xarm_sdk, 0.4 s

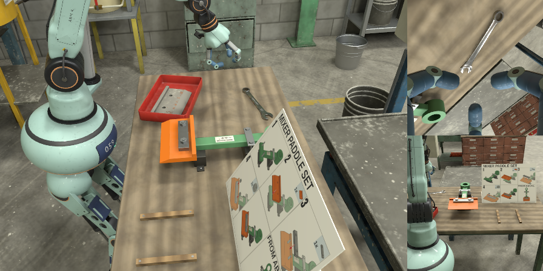R 465 253 207, 38 19 -90, 77 48 42, 42, tips 0 -29 133, 25 14 133, -25 15 132. Base. Camera 683 -880 783, -22 75 -62, 97 24 -4
arm.set_servo_cartesian([464.8, 252.8, 206.9, 154.9, 1.8, 121.1])
arm.set_gripper_position(252)
arm.move_thumb(0.0, -28.9, 132.7)
arm.move_index(25.2, 14.3, 132.9)
arm.move_middle(-25.3, 14.8, 132.5)
base.move(0.0, 0.0, 0.0)

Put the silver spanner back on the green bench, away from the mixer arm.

finish()
